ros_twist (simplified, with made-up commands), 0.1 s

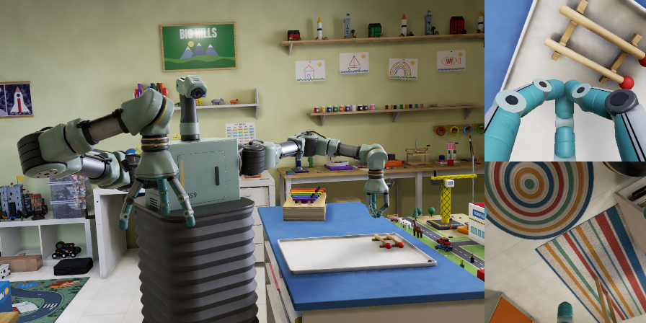R 444 -274 330, 0 0 -100, 0 100 0, 142, tips 0 -82 147, 71 41 147, -71 41 147. L 127 752 118, 0 0 -100, 87 49 0, 0, tips 0 7 146, 6 -5 147, -7 -5 147. Base. Camera 1384 -619 557, -85 51 -11, 52 85 -5

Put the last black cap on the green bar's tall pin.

right_twist: {linear: {x: 0.000, y: 0.000, z: 0.000}, angular: {x: 0.00, y: 0.00, z: 0.00}}
right_gripper: {position: 0.142}
right_thumb: {thumb_x: 0.000, thumb_y: 0.000, thumb_z: 0.000}
right_index: {index_x: 0.000, index_y: 0.000, index_z: 0.000}
right_middle: {middle_x: 0.000, middle_y: 0.000, middle_z: 0.000}
left_twist: {linear: {x: 0.215, y: -0.058, z: -0.035}, angular: {x: 0.00, y: 0.06, z: -0.19}}
left_gripper: {position: 0.000}
left_thumb: {thumb_x: 0.000, thumb_y: 0.000, thumb_z: 0.000}
left_index: {index_x: 0.000, index_y: 0.000, index_z: 0.000}
left_middle: {middle_x: 0.000, middle_y: 0.000, middle_z: 0.000}
cmd_vel: {linear: {x: 0.000, y: 0.000}, angular: {z: 0.00}}
